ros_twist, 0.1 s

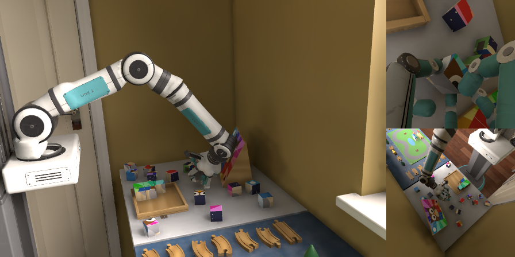R 614 145 54, -21 71 -67, 95 31 2, 36, tips 0 -31 147, 26 -8 108, 13 20 147, -13 19 147, -25 -8 108. Base. Camera 258 -1185 631, 24 93 -27, 96 -26 -6

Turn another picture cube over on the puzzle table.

twist: {linear: {x: -0.003, y: 0.000, z: -0.046}, angular: {x: 0.00, y: 0.00, z: 0.00}}
gripper: {position: 0.022}
thumb: {thumb_x: 0.000, thumb_y: 0.000, thumb_z: 0.000}
index: {index_x: 0.000, index_y: 0.000, index_z: 0.000}
middle: {middle_x: 0.000, middle_y: 0.000, middle_z: 0.000}
ring: {ring_x: 0.000, ring_y: 0.000, ring_z: 0.000}
little: {little_x: 0.000, little_y: 0.000, little_z: 0.000}
cmd_vel: {linear: {x: 0.000, y: 0.000}, angular: {z: 0.00}}
